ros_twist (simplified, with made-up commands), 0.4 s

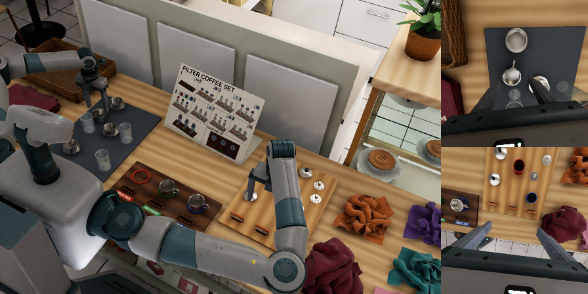R 429 -521 237, 0 0 -100, 0 -100 0, 128. L 646 388 92, 0 -1 -100, 13 -99 1, 77. Base. Camera -382 -718 1381, 61 29 -73, 46 -89 3

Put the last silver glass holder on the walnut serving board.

right_twist: {linear: {x: 0.000, y: 0.000, z: 0.000}, angular: {x: 0.00, y: 0.00, z: 0.00}}
right_gripper: {position: 0.128}
left_twist: {linear: {x: 0.004, y: 0.011, z: -0.008}, angular: {x: 0.00, y: 0.00, z: 0.05}}
left_gripper: {position: 0.077}
cmd_vel: {linear: {x: 0.000, y: 0.000}, angular: {z: 0.000}}
